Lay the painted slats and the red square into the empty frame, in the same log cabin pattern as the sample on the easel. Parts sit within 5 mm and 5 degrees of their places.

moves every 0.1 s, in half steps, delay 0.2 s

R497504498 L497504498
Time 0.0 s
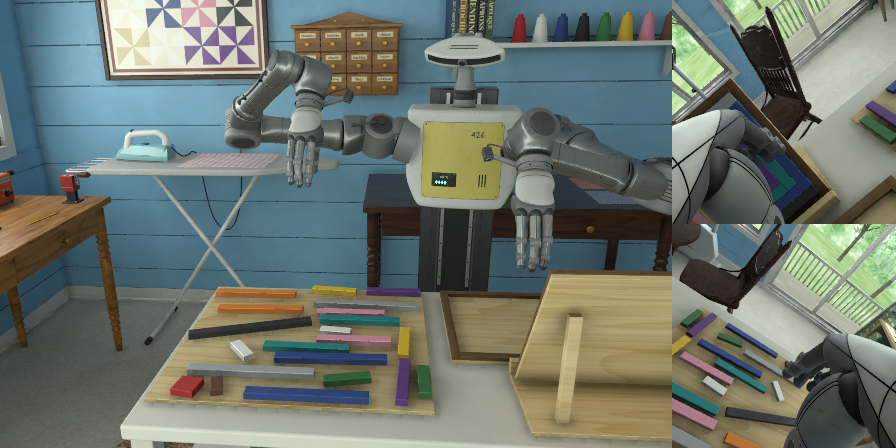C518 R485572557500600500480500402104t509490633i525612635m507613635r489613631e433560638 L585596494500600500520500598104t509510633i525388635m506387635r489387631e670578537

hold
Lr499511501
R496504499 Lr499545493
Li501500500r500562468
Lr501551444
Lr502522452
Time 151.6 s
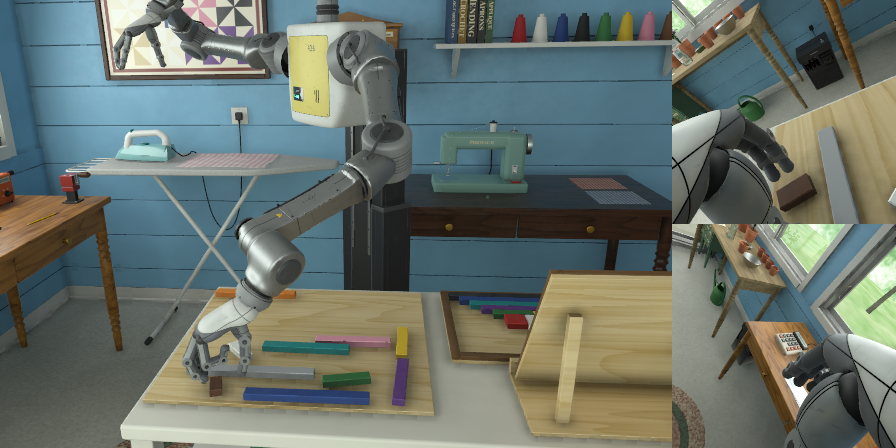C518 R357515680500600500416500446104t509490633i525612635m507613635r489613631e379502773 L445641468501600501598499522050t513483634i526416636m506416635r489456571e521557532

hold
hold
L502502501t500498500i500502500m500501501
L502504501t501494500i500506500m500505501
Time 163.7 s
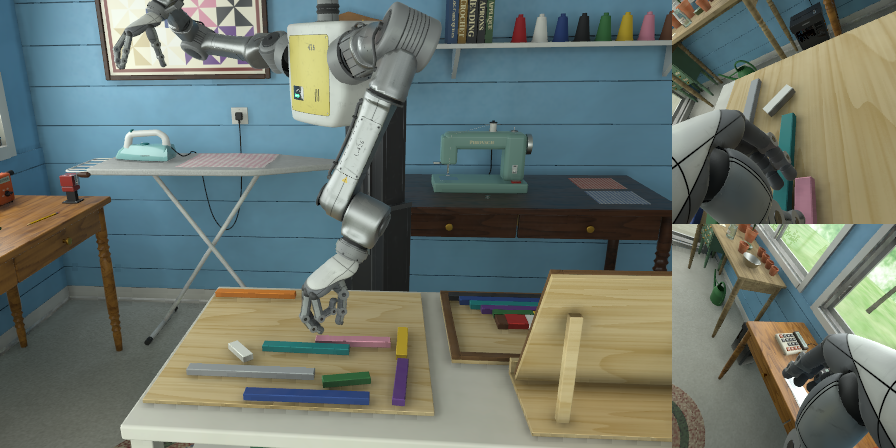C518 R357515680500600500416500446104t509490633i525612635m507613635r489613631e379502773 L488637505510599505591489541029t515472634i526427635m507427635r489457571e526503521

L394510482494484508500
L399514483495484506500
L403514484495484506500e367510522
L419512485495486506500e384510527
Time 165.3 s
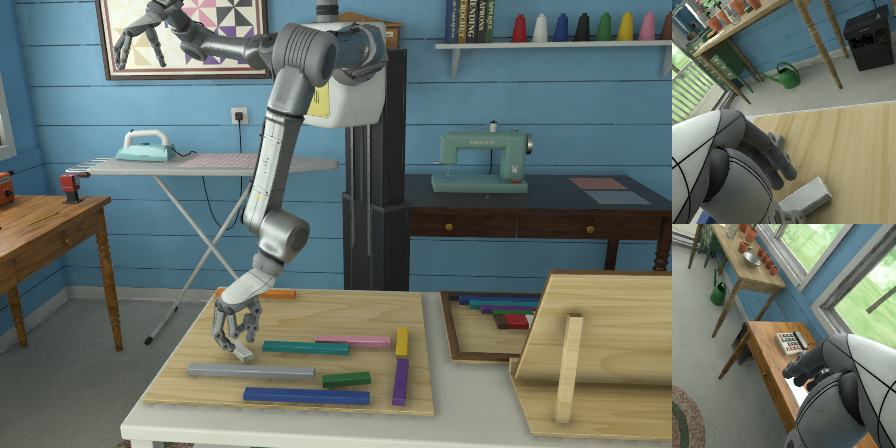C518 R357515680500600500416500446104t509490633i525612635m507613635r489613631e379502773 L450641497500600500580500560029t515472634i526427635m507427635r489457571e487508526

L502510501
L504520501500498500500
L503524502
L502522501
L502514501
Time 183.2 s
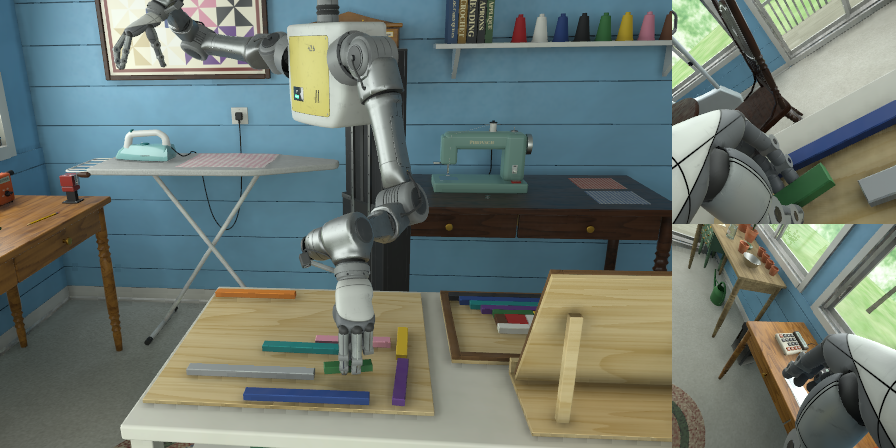C518 R357515680500600500416500446104t509490633i525612635m507613635r489613631e379502773 L505638473500600501494499600019t516467634i526432635m507432635r489456566e544598577

L560498539508540499500
L562500540510538500500
L559502541510538500500
L559502541508538499500
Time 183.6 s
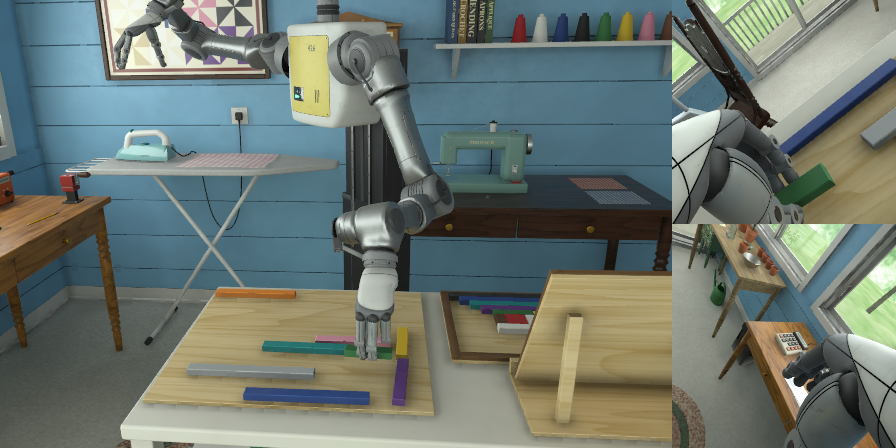C518 R357515680500600500416500446104t509490633i525612635m507613635r489613631e379502773 L516636480502600507521493598019t516467634i526432635m507432635r489455566e561593580

L562502540507540498500
L561502542510540497500t500495499
L561502542510538497500t500495499
L561500542508538496500t500495499
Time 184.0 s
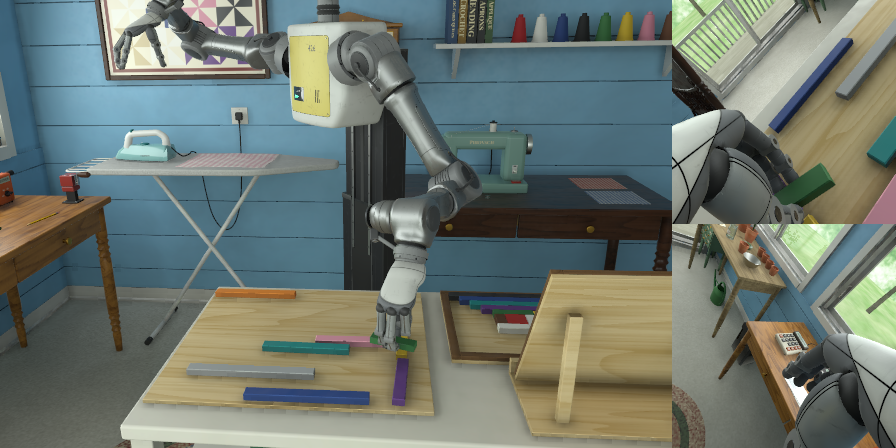C518 R357515680500600500416500446104t509490633i525612635m507613635r489613631e379502773 L529636489507599511547487587019t516467634i526432635m507432635r489455566e578585584

L561502542506538495500t500495499
L561502542506538495500t499495499
L561502542508538496500t499495499
L561500542506538495500t499495499
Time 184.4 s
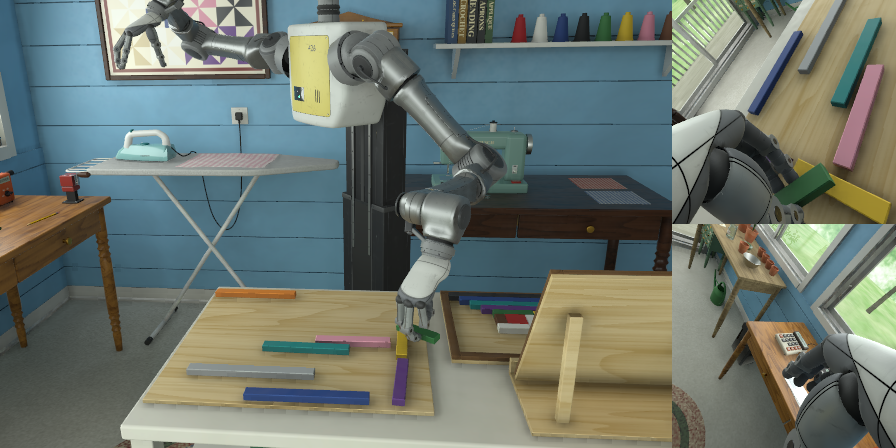C518 R357515680500600500416500446104t509490633i525612635m507613635r489613631e379502773 L541636498514598513568481570019t516467634i526432635m507432635r489455566e591575586

L561502542505538494500t499495499
L560502544505540494500t499495499
L558502542506538492500t499495499
L558504542506538492500t499495499
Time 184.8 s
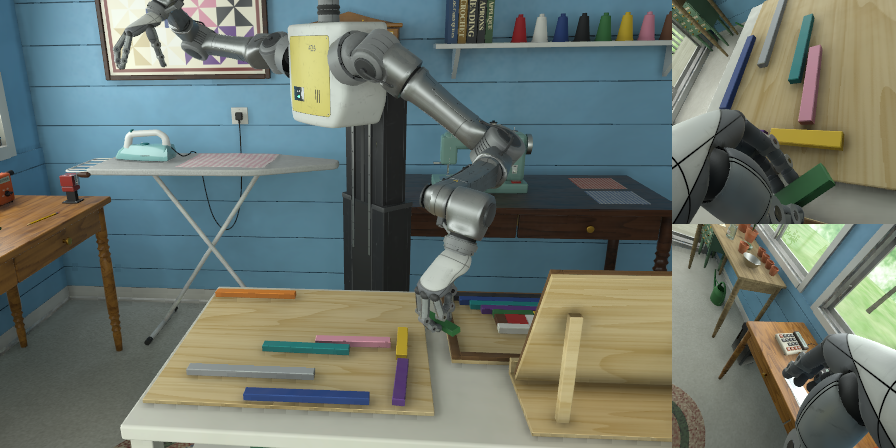C518 R357515680500600500416500446104t509490633i525612635m507613635r489613631e379502773 L554636507522597511584475548019t516467635i526432635m507432635r489455566e601565589

L560508544503538492500t499495499
L560510544503538492500t499495499e526468519
L560514544503538492500t499495498
L557516541501538491500t499495498i499502500
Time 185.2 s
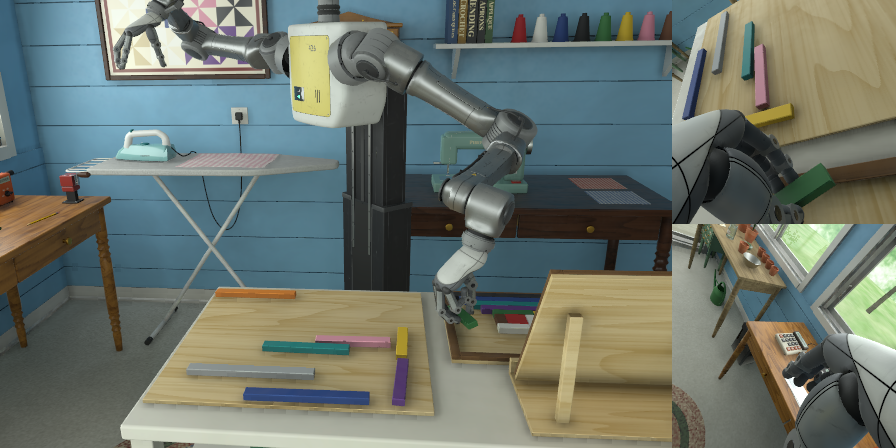C518 R357515680500600500416500446104t509490633i525612635m507613635r489613631e379502773 L566637515530595506593469522019t516467635i526432635m507432635r489455566e607557592

L550514537501536491500t499495499
L536512529502528494500t499495499
L523510519501518496500t499495499
L511506508500510497500t499495498
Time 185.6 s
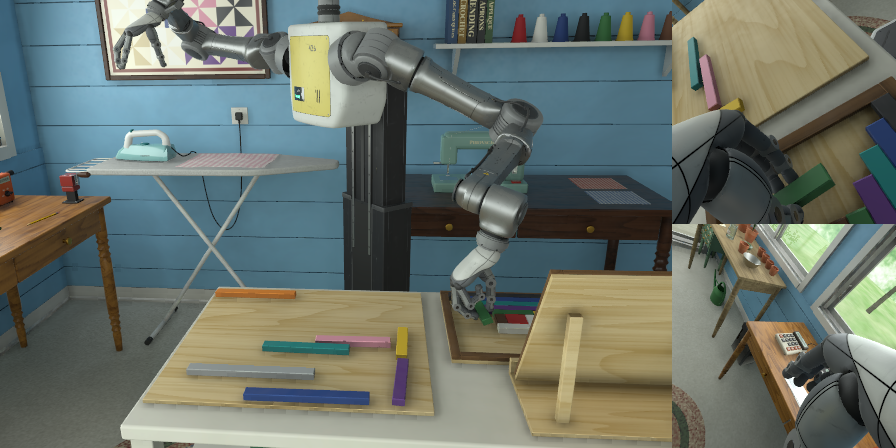C518 R357515680500600500416500446104t509490633i525612635m507613635r489613631e379502773 L577640523536593499593464497019t516467634i525432636m507432635r489455566e610552595

L503502502t499495498
Lt499495499
Lt499495499i500503499
L502502501t499495499
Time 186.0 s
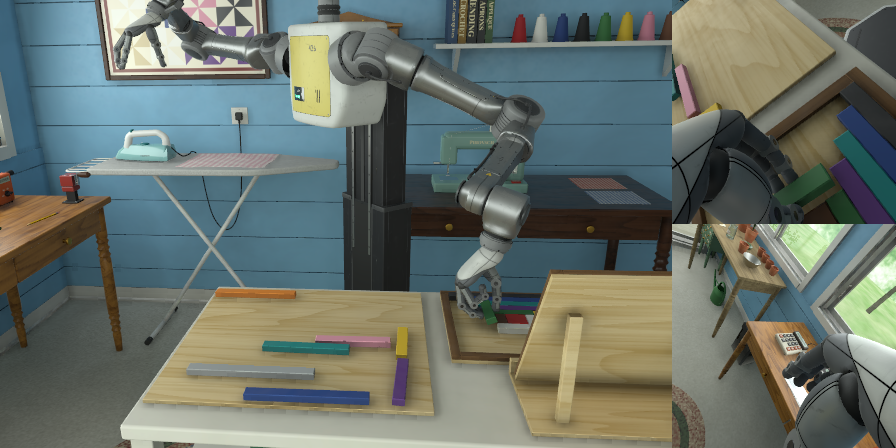C518 R357515680500600500416500446104t509490633i525612635m507613635r489613631e379502773 L579641524537593496592462491019t516467634i525432636m507432635r489455566e611552595

L501512498503500500500t499495499
L501522498504500501500t499495499
L501524498t499495499
L502520501t499495499
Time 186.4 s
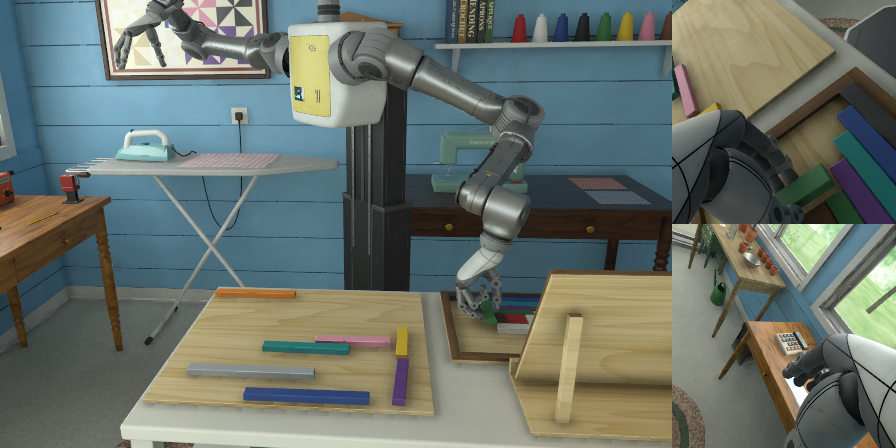C518 R357515680500600500416500446104t509490633i525612635m507613635r489613631e379502773 L579642524538593497592462490019t516467634i526433635m507432635r489455566e610553594

Lt499495499
L500504503500500500500t499495499
Lt499495499
Lt499495499
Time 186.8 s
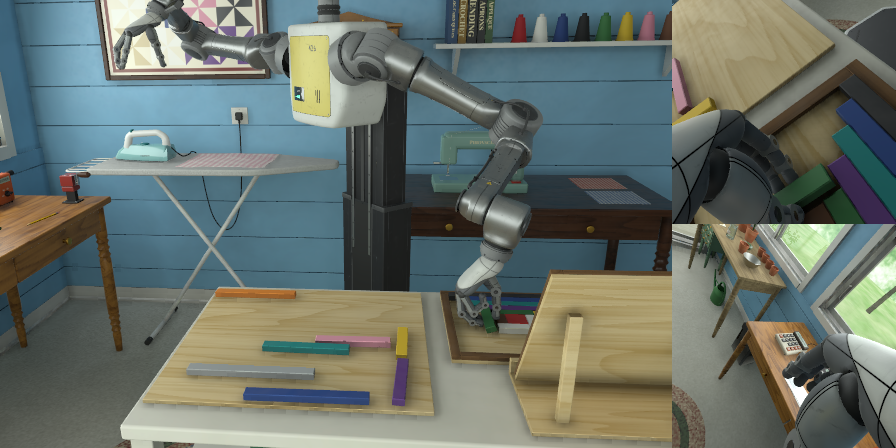C518 R357515680500600500416500446104t509490633i525612635m507613635r489613631e379502773 L580645524537593498592463490019t516467634i526433635m507432635r489455566e609554593

Lt499496499i500501500m500501500
L502500501t500499500
L502500504t500501500i500499500m500499500
L504500505
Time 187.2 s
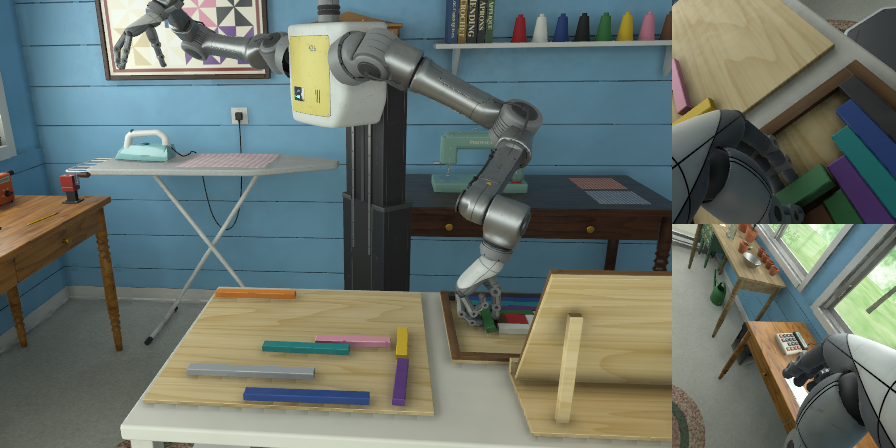C518 R357515680500600500416500446104t509490633i525612635m507613635r489613631e379502773 L579645524537593498592463490019t516467634i526433635m507432636r489455566e609554593

L505500504t500501500i500499500m500499500
L504498501t500501500i500499500m500499500
L504498501t500503500i500497500m500497500
L509498501i500497500r500501502
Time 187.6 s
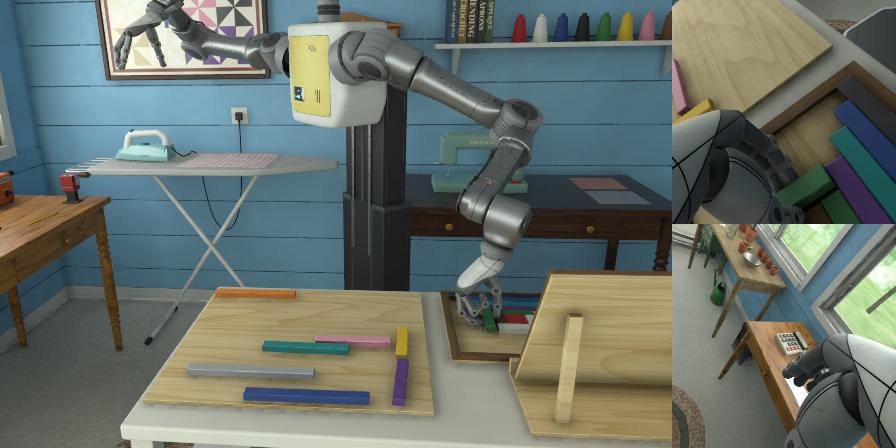C518 R357515680500600500416500446104t509490633i525612635m507613635r489613631e379502773 L580645525537593498592463490021t515469635i526431635m507431636r489455566e609554594

L514500501r500501504
L513502499i500499500r500501504
L510502500r500500503
hold
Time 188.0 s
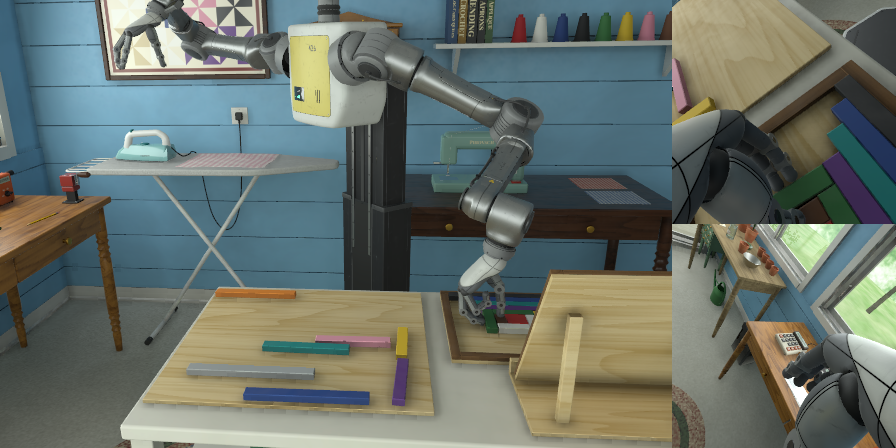C518 R357515680500600500416500446104t509490633i525612635m507613635r489613631e379502773 L582644524537593498592463490027t515471635i526428635m507428636r489457569e610553594

L503502502
L496502502
L490502503
L493492502
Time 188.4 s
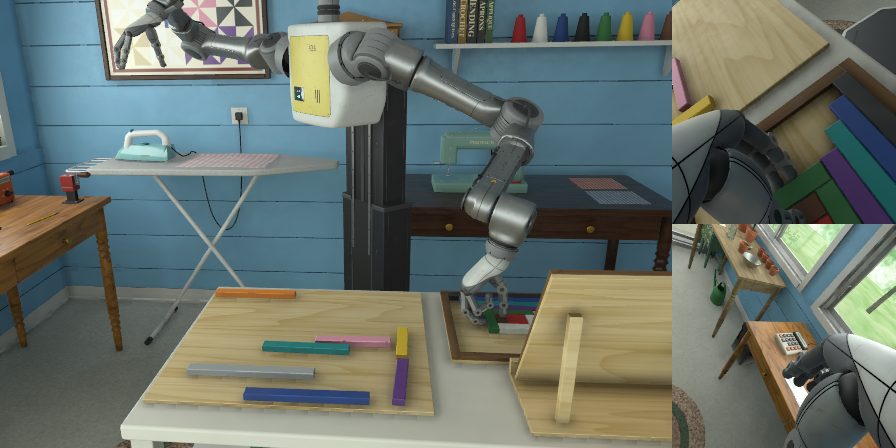C518 R357515680500600500416500446104t509490633i525612635m507613635r489613631e379502773 L582644524537593498592463490028t515471635i526427636m507427636r489456571e610553594

L496480502
L490472497500500503500
L477474491501500506500
L457480478501500513500
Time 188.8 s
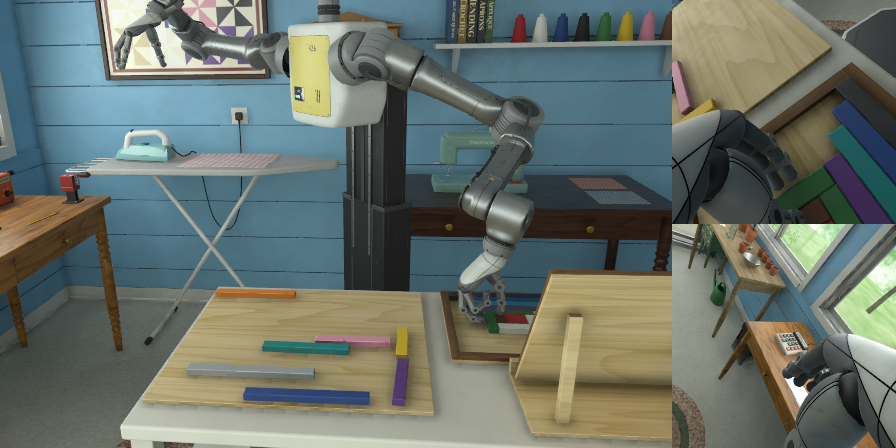C518 R357515680500600500416500446104t509490633i525612635m507613635r489613631e379502773 L581641524537593498592463490027t515471635i526428635m507428636r489456571e610551594

L438488470500502517500
L426494463501502518500r500500501
L418500460501502518500
L413504459501502518500
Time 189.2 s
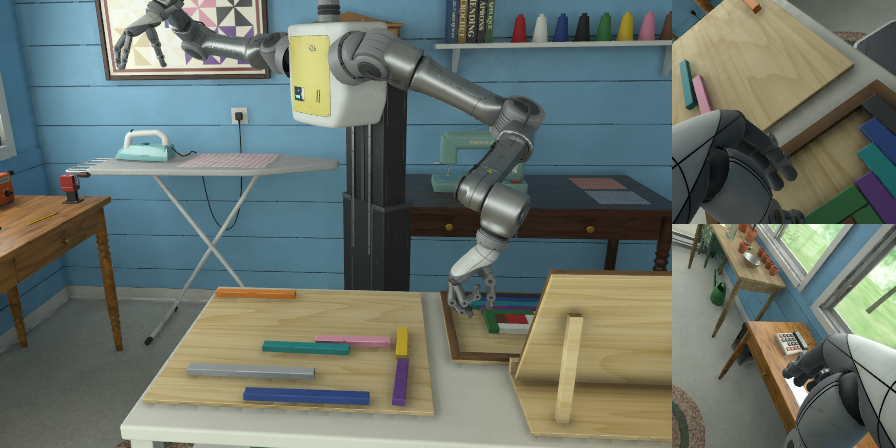C518 R357515680500600500416500446104t509490633i525612635m507613635r489613631e379502773 L570637519529596498595471489027t515471635i526428635m507428636r489456571e607553588

L413506459501502518500
L413508459500500520500
L415510460499500519500
L421512462499502519500
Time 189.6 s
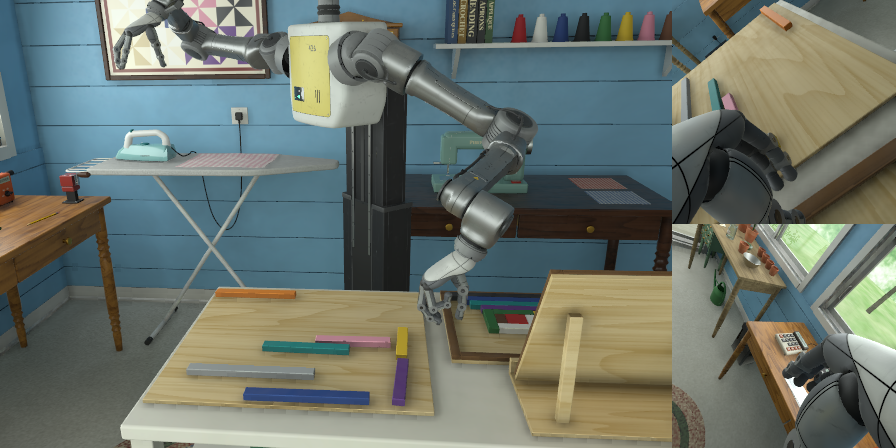C518 R357515680500600500416500446104t509490633i525612635m507613635r489613631e379502773 L551638510516599500598484487027t515471635i526428635m507428636r489456572e599560579

L430512466500502517500
L449512475502500514500
L469508485500500510500
L486504495
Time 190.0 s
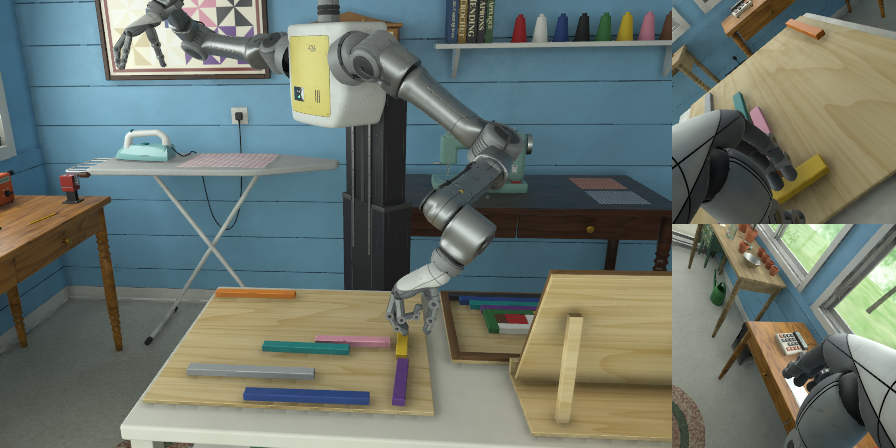C518 R357515680500600500416500446104t509490633i525612635m507613635r489613631e379502773 L535641503503600500599497487027t515471635i526428635m507428636r489456572e589567572

hold
hold
hold
L501502508i500499500m500499500
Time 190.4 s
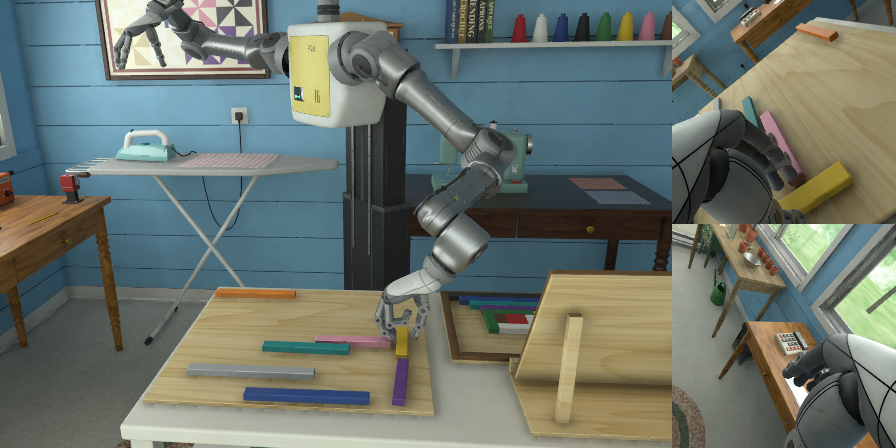C518 R357515680500600500416500446104t509490633i525612635m507613635r489613631e379502773 L532641501500600500599500487027t515471635i526428635m507428636r489456572e588568571

L503502520
L505500534
L508500540
L507500538
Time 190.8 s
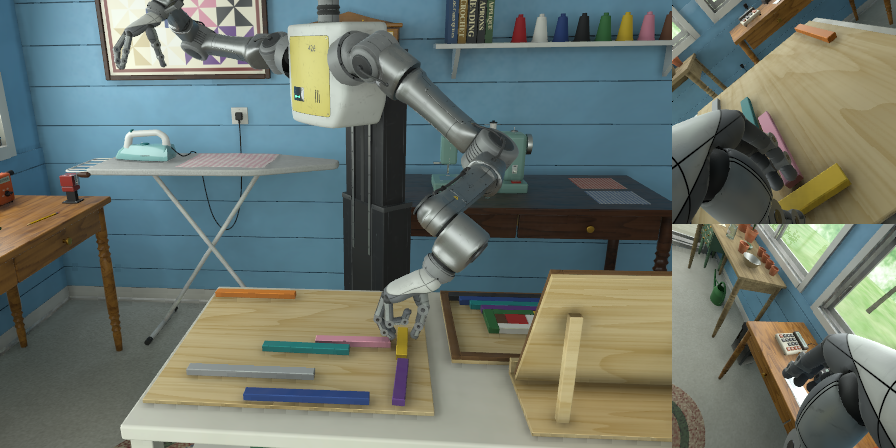C518 R357515680500600500416500446104t509490633i525612635m507613635r489613631e379502773 L532641503500600500599500487028t515471635i526427635m507427636r489456572e590568574

L506500526
L502502514
hold
hold
